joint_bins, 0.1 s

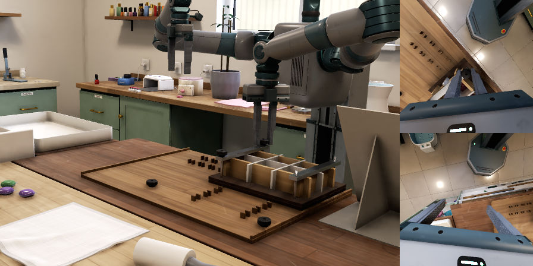R joints 91 46 -60 123 -71 115 -98, 468 -231 274, 0 0 -100, 0 100 0, 128. L joints 115 56 -120 137 -87 74 -26, 424 270 106, 0 0 -100, -97 24 0, 29. Torso joints 705. Base. Camera 1249 1432 425, -46 -87 -21, -89 46 3

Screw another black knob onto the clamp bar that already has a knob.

128 128 128 128 128 128 128 255 127 129 129 128 128 129 85 0 128 128 128 128
